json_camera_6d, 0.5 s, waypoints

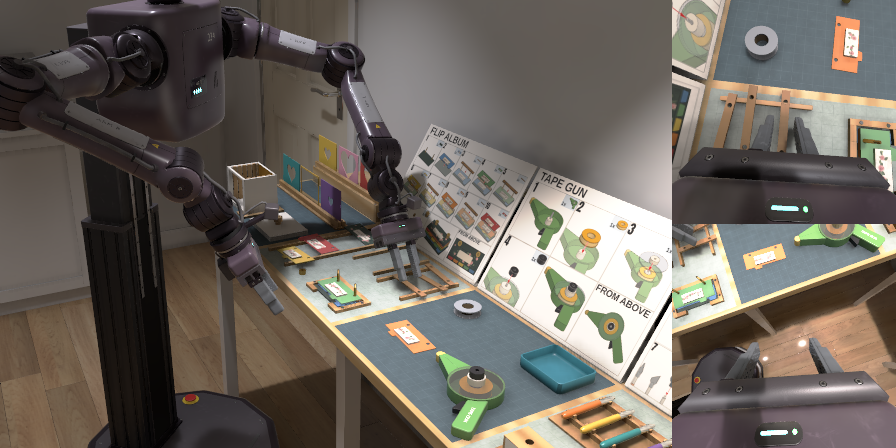R -114 130 1344, 49 76 43, 21 38 -90, 71. L 164 112 1669, 25 96 -12, -88 18 -44, 28. Camera 771, 0 -93 -38
{"right": {"position": [-0.114, 0.130, 1.344], "rotation": [0.848, -0.529, -0.025, 0.208, 0.377, -0.903], "gripper": 0.071}, "left": {"position": [0.164, 0.112, 1.669], "rotation": [0.405, -0.219, -0.888, -0.879, 0.176, -0.444], "gripper": 0.028}}

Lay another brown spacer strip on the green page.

{"right": {"position": [-0.114, 0.130, 1.344], "rotation": [0.848, -0.530, -0.025, 0.208, 0.376, -0.903], "gripper": 0.071}, "left": {"position": [0.165, 0.126, 1.674], "rotation": [0.404, -0.220, -0.888, -0.879, 0.176, -0.444], "gripper": 0.028}}
